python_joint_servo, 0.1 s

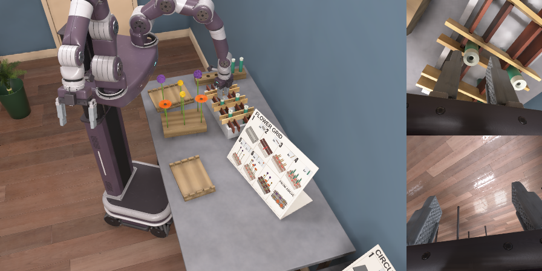R joints 82 -18 15 121 0 41 0, 104 -499 574, 5 -35 -94, 99 14 0, 94. L joints 9 51 39 74 -2 16 -40, 442 251 160, -1 1 -100, 53 85 0, 34. Torso joints 889. Base. Camera 737 -1248 1442, -18 67 -72, 97 26 0
right.servo_j([1.434, -0.307, 0.262, 2.117, -0.003, 0.709, 0.000])
right.gripper.move(0.094)
left.servo_j([0.159, 0.896, 0.681, 1.293, -0.028, 0.281, -0.691])
left.gripper.move(0.034)
torso.move(0.889)
base.move(0.000, 0.000, 0.000)

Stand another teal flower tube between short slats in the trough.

right.servo_j([1.434, -0.308, 0.262, 2.117, -0.002, 0.710, 0.000])
left.servo_j([0.203, 0.836, 0.671, 1.329, -0.017, 0.325, -0.589])
